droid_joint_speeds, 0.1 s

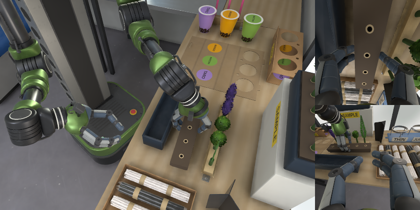R joints 27 5 107 78 -105 33, 582 -235 954, 80 48 -37, 51 -86 0, 21, tips 0 -19 145, 12 18 147, -12 18 147. L joints -27 39 61 -31 -74 -128, 694 -24 850, 0 0 -100, 91 41 0, 51, tips 0 34 145, 12 -35 146, -12 -35 146. Torso joints 576. Base. Camera 901 -387 1524, -42 43 -80, 73 68 -3

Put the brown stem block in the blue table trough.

[0.00, 0.00, 0.00, 0.00, 0.00, 0.00, 0.83, 0.000, 0.000, 0.000, 0.000, 0.000, 0.000, 0.000, 0.000, 0.000, -0.04, -0.30, 0.81, 0.06, -0.41, -0.29, 0.71, 0.000, 0.000, 0.000, 0.000, 0.000, 0.000, 0.000, 0.000, 0.000, 0.000, 0.000, 0.000, 0.00]
